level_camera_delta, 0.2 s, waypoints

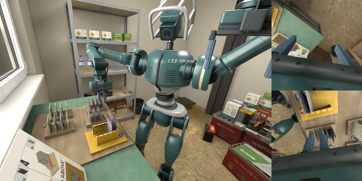R -174 312 613, 1 100 0, -86 1 -50, 15. L 245 44 296, 0 100 0, 80 0 -59, 110. Base. Camera 1350, 2 36 93, 100 -5 0

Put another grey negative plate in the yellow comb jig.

R461549556499500502500 L500500500 B500500500
